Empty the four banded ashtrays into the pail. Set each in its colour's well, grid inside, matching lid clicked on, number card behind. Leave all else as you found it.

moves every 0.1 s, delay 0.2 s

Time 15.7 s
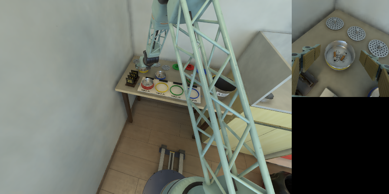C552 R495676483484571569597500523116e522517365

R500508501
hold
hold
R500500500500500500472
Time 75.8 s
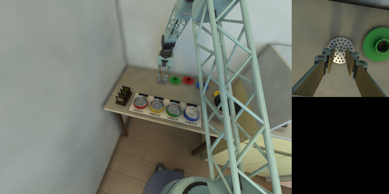C552 R538684447500600500597500475032e544513366

R500499499
R500500499500501500468
hold
R500500500500500500500
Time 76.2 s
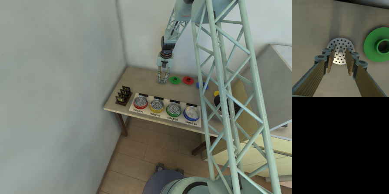C552 R538684446500600500597500474032e544513366

hold
hold
hold
hold
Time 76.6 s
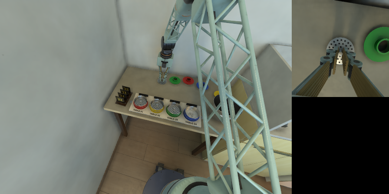C552 R538684446500600500597500474011e544513366

hold
R501490498
R504480492
R512474477500499500500
R520478461
R525483451499498500500
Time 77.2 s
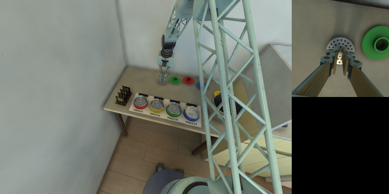C552 R539679444500600501597500474011e545506361

R527489447498498500500
R527492446
R528492446497499500500
R527492446
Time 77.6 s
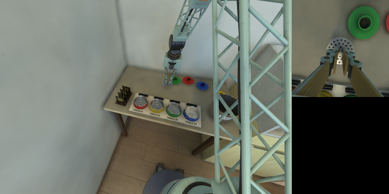C552 R550672422500600503597501477011e553491349

R527492445
R527492445
R528492446
R528492447
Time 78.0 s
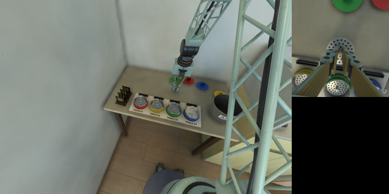C552 R562668398499600503597502478011e561479337

R527492446497501499500
R527494445
R527498447497502499500
R524507454497502499500
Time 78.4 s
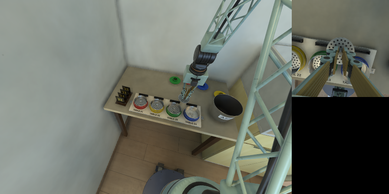C552 R574665374499600502597501477011e569471325

R518517464497502499500
R510528480
R503534493
R500530500499500499500
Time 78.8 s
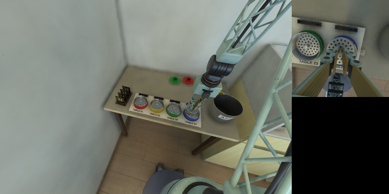C552 R583669356499600501597501474011e577472326

R500519501
R500508499
hold
hold
